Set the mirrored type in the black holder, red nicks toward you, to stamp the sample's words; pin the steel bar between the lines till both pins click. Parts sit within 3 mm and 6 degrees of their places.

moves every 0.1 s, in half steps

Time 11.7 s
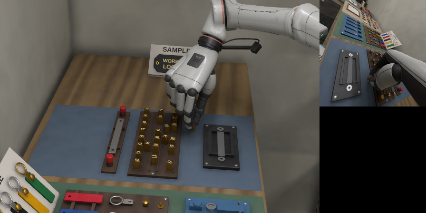C532 R527695543496600497441496419000t521553677i523581678m509564589r485561580l469560573e600614487

R503536496
R503518496499500498500
hold
hold
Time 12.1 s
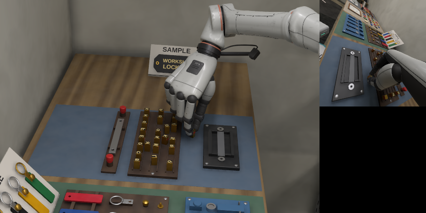C532 R527698543497600496441495419000t521553677i523581678m509564589r485561580l469560573e599614489

R501502497t502510497i501491497
Rt500503499i500497499
Rt500499500i500501500
Rt500499500i500501500
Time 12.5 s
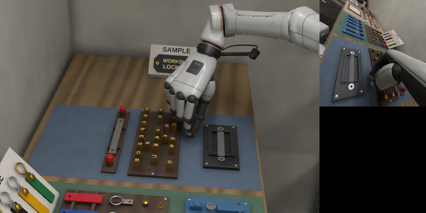C532 R527698543497600496441495419001t521551677i523582678m509564589r485561580l469560573e599614489

Rt500499500i500502500
Rt500498500i500503500
Rt500496500i499505500m500499502r500499502l500499502
Ri499504500m500501505r501496504l500500504
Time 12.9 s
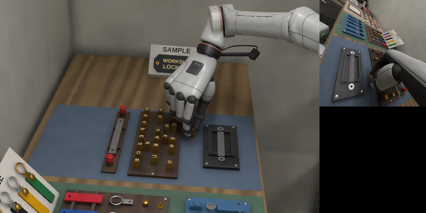C532 R527699543497600496441495419004t521549677i523585678m509564590r485560580l469560573e599615489

Ri499502500m500500507r500498508l500498505
Rm500496508r500499506l502497508
R501494497m499498509r500500504l502496505
R501474497500502500500m499499507r500500503l501498504
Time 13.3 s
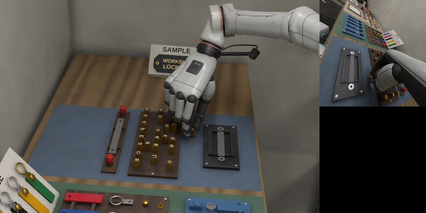C532 R527698543497600496441495419006t521547677i522587678m509561601r486557588l470556581e599614489

R502454499500508500500m499502505r500500503l500500503
R503458498500532500500m500500503r500500503l500500503
R504474500500558500500m500500502r500500503
R504488500500572500500r500500503
